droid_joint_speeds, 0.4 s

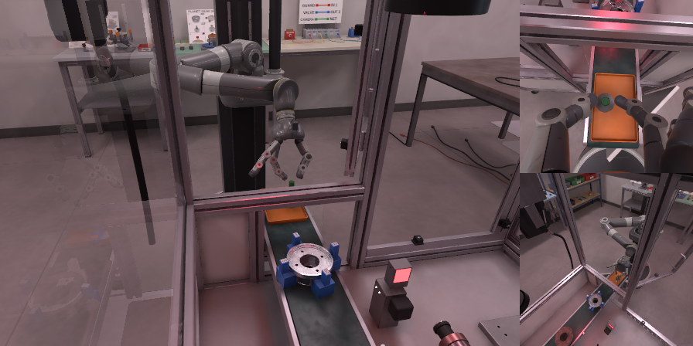R joints 58 89 81 137 78 -96 26, 567 59 128, 58 -3 -82, -5 -100 1, 29, tips 0 -27 176, 30 124 157, 0 25 178, -30 125 157. Torso joints 719. Base. Camera 1516 -245 695, -85 18 -50, 21 98 -1

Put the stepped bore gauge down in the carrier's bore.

[-0.01, 0.02, -0.04, -0.01, -0.04, 0.01, 0.01, 0.81, 0.000, 0.000, 0.000, 0.000, 0.000, 0.000, 0.000, 0.000, 0.000, 0.000, 0.000, 0.000, -0.001, 0.000, 0.000, 0.000]
